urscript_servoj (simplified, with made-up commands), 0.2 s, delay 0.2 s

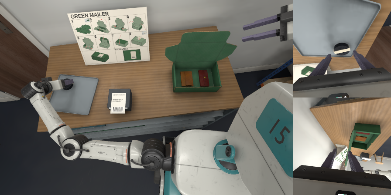R joints 110 35 -84 54 -45 81 -63, 610 -129 267, 18 76 -62, -98 10 -16, 49. L joints 125 96 -106 54 -88 72 -28, 383 809 55, 55 16 -82, -28 96 0, 93. Torso joints 193. Base. Camera 46 234 819, 35 9 -93, 11 -99 -5
right: servoj([1.9182, 0.6132, -1.4740, 0.9455, -0.7933, 1.4135, -1.0915])
right: rq_move(157)
left: servoj([2.1863, 1.6743, -1.8542, 0.9343, -1.5411, 1.2578, -0.4938])
left: rq_move(70)
set_torso([0.193])
set_base([0.000, 0.000, 0.0000])

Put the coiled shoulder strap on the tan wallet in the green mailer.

right: servoj([1.9180, 0.6142, -1.4738, 0.9467, -0.7930, 1.4132, -1.0916])
left: servoj([2.1218, 1.6550, -1.9443, 0.8975, -1.4249, 1.1411, -0.5267])
set_base([0.000, 0.000, 0.0002])
